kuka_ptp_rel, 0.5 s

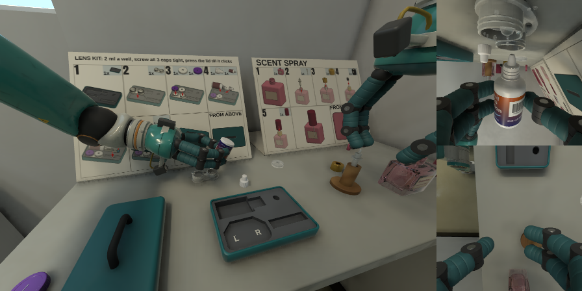R joints 102 100 -87 142 96 -75 60, 313 -289 131, -1 0 -100, 100 6 -1, 32, tips 0 -25 145, 12 24 147, -12 24 147. L joints 108 35 -127 83 -127 -46 121, 467 -95 66, -13 -95 -27, 99 -14 0, 26, tips 0 22 145, 12 -21 146, -12 -21 146. Torso joints 445. Base. Head -14 26. Camera 194 -23 216, 87 -22 -44, -25 -97 0

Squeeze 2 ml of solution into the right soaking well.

R: GRIP(32.2)
L: GRIP(11.2)
